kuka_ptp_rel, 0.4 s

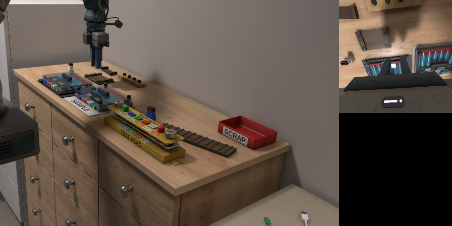R joints -31 38 -9 95 7 48 25, 554 234 986, 0 0 -100, -10 -100 0, 26. Torso joints 586. Base. Camera -175 -922 1336, 65 67 -36, 74 -67 7

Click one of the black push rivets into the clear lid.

PTP_REL {A1 8.45, A2 9.72, A3 -0.22, A4 -17.51, A5 0.81, A6 8.18, A7 -5.10}
